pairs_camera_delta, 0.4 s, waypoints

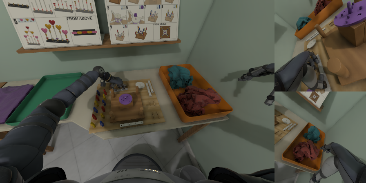R 439 -10 343, 0 66 75, 0 -75 66, 96, tips 15 -12 123, 21 106 124, 4 106 125, -13 107 122, -28 104 102. L -146 -11 750, 0 65 76, -97 19 -17, 24, tips 16 -20 106, 17 -74 107, 6 -44 72, -10 -40 64, -21 -39 57. Base. Head 0 49. Camera 570, 0 -66 -75

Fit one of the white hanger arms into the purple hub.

R: position x=+0 y=+0 z=+0 | L: position x=+0 y=-30 z=-34 rotation rx=-0.4 ry=+0.0 rz=+0.0 grip=-15 thumb thumb_x=+0 thumb_y=-7 thumb_z=-2 index index_x=+1 index_y=+6 index_z=-2 middle middle_x=+0 middle_y=+0 middle_z=-4 ring ring_x=+0 ring_y=+0 ring_z=-4 little little_x=+1 little_y=-1 little_z=-3 | base forward=+0 left=+0 turn_left=+0.0
